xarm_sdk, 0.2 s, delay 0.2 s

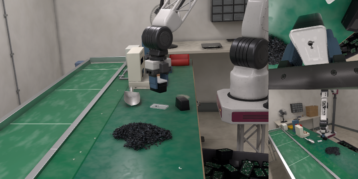R 454 433 124, 0 0 -100, -73 -68 0, 42. Camera 343 1723 479, 16 -95 -28, -99 -15 -6
arm.set_servo_cartesian([453.6, 433.0, 124.4, -179.7, 0.0, -47.1])
arm.set_gripper_position(378)

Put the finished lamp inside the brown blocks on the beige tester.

arm.set_servo_cartesian([465.6, 330.9, 124.5, -180.1, -0.2, -59.6])
arm.set_gripper_position(229)
